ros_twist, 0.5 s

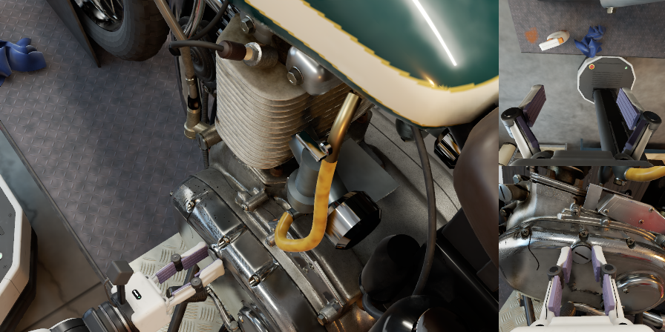R 424 -617 828, 100 0 1, 0 -95 32, 28. L 425 249 988, 0 0 -100, 0 -100 0, 96. Camera 212 -889 1719, 35 35 -87, 80 -60 8

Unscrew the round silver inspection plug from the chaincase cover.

right_twist: {linear: {x: -0.001, y: 0.000, z: 0.000}, angular: {x: -2.06, y: 0.01, z: 0.01}}
right_gripper: {position: 0.018}
left_twist: {linear: {x: 0.001, y: 0.000, z: 0.000}, angular: {x: 0.00, y: 0.00, z: 0.00}}
left_gripper: {position: 0.096}
